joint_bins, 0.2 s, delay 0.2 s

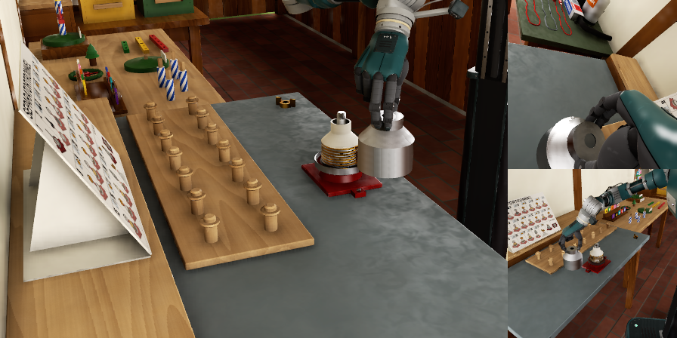R joints 61 22 -76 103 32 -78 60, 538 76 210, 1 -1 -100, 95 30 0, 47, tips 14 14 124, 24 75 125, 7 76 125, -10 41 57, -22 42 52. Torso joints 825. Base. Camera 1467 656 615, -65 -63 -42, -68 73 -4

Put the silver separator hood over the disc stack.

127 154 135 157 137 124 128 85 128 128 128 128 128 128 128 128 128 128 128 128 128 128 128 128 128 128 128
